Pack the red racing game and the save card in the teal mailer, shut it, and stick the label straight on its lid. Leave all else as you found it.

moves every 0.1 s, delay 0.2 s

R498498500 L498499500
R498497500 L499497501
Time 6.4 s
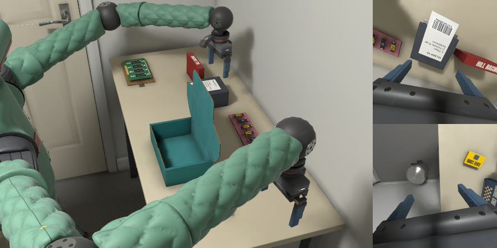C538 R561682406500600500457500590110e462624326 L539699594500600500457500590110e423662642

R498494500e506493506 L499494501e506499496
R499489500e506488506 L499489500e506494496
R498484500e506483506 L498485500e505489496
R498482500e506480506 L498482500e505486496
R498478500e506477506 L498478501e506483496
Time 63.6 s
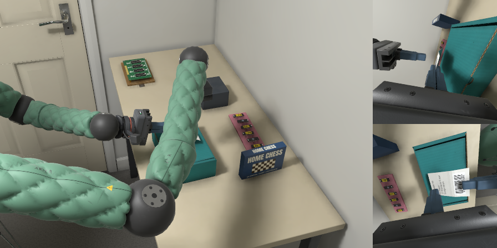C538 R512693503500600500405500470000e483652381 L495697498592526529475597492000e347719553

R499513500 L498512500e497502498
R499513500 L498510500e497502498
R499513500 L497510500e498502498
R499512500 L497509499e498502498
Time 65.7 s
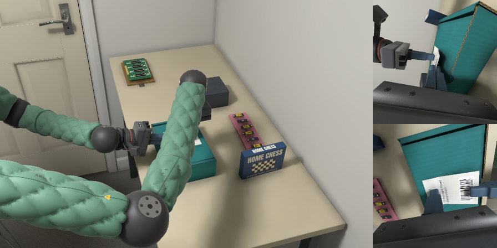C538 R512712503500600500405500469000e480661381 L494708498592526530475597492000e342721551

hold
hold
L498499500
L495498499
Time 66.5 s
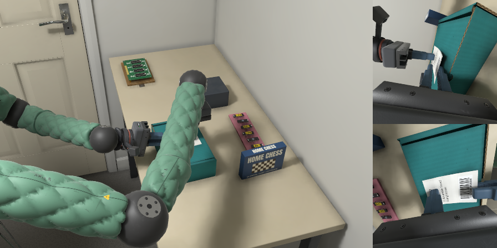C538 R512712503500600500405500469000e480661381 L492708498592526530475597492013e341722551

R476492492 L474488491500500499532e489502501
R476498492 L473484490e491501501
R483504494 L473482490500500500531e493501501
R492508498 L475481492e495501501
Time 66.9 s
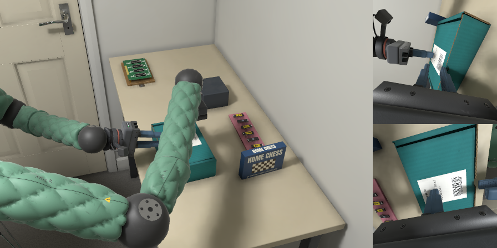C538 R507710502500600500405500469000e480661378 L483705495592526530475597492038e336723552

R498508500 L477481493500500500519e496500501
R499505501 L480482494e497500501
R499505500 L484485495500500500505e499500500
L489490496e501500500
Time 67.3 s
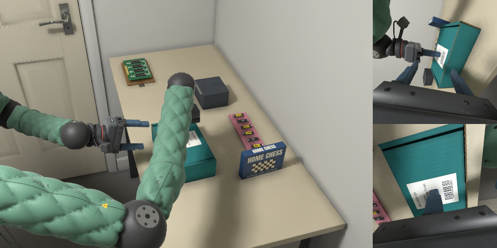C538 R503713500500600500405500469000e479663376 L473698491592526530475597492085e332723553

L493493498
hold
R499504500
R498499500 L499499500
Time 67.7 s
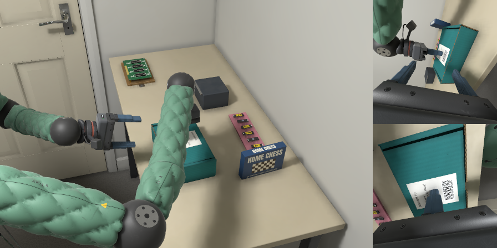C538 R503713500501600500405501469000e479663376 L468693490592526530475597492090e331724553

R496494499
R486491496
R477491493
R478498493
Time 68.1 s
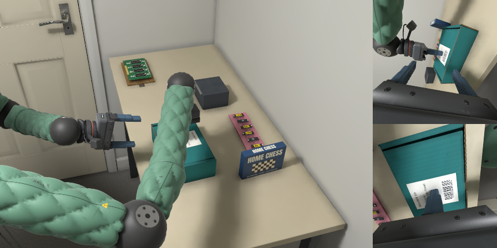C538 R502712500500600500405500469000e479663376 L468693490592526530475597492090e331724553

R485504495
R492509498
R497509500
R499505500
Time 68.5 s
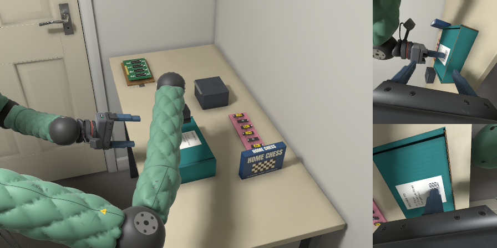C538 R494711498501600500405501469000e478665373 L467693490592526530475597492090e331724553

hold
hold
hold
R500498500
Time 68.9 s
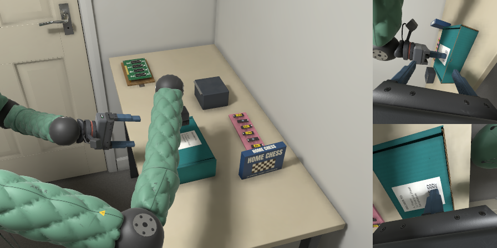C538 R494713497500600500405501469000e478665373 L467693490592526530475597492090e331724553

R500491499499500501511
R501478496
R501466492500500500540e506485497
R504458484e507482489
R506456478500500500540e507481485
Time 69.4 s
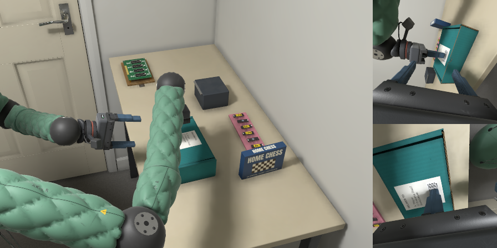C538 R494709497499600499405499469006e478664373 L468693490592526530475597492090e331724553

R507459475e506482483
R507459477500500500523
R506465480
R505472484500500500506 L499499500
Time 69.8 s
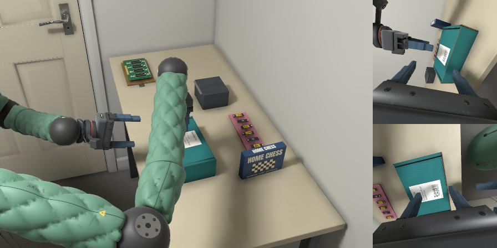C538 R497692489500600500405500469067e481655365 L467693490592526530475597492090e331724553

R502480490e503488493
R501488494e504486497
R500494497
hold
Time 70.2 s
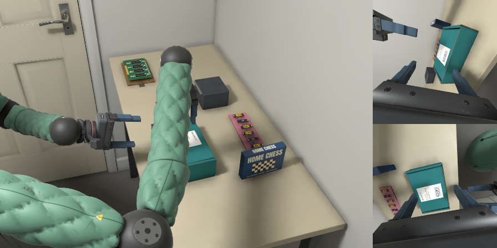C538 R499680482500600500405500469090e483649359 L468693490592526530475597492090e331724553

R498498501
hold
hold
hold
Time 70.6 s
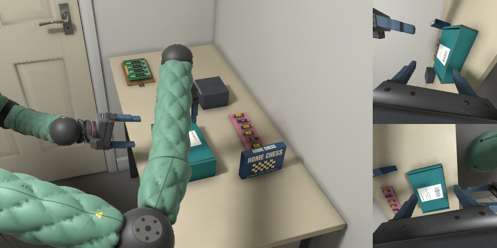C538 R500679481500600500405500469090e483647358 L467693490592526530475597492090e331724553

hold
hold
hold
hold
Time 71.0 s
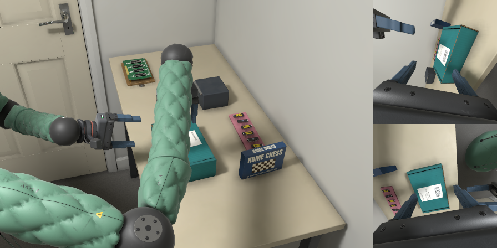C538 R500679481500600500405500469090e483647358 L467693490592526530475597492090e331724553

hold
hold
hold
hold
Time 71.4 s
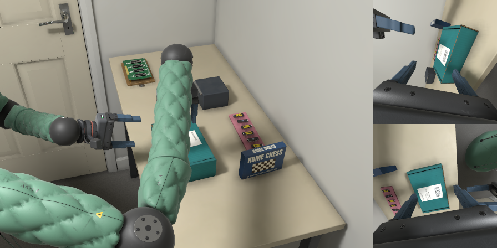C538 R500679481500600500405500469090e483647358 L467693490592526530475597492090e331724553

done
